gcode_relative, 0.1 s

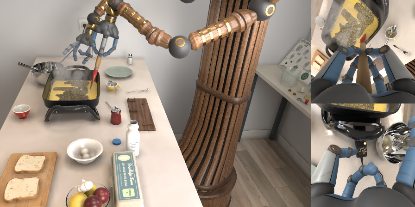R 577 -683 138, 46 10 -88, 20 -98 0, 55, tips 0 -37 179, 141 0 160, 0 38 178, 26 0 113. L 627 -352 302, 23 -14 -96, -62 -79 -3, 20, tips 0 20 178, 21 1 179, 0 -20 178, -19 0 178. Base. Camera 1450 920 844, -62 -61 -49, -73 68 8

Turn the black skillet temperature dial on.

T1 G91 G1 X0.0 Y0.0 Z0.0 A0.0 B0.0 C0.0 S55.1
T2 G91 G1 X1.3 Y0.5 Z-7.5 A0.0 B0.0 C0.0 S5.3
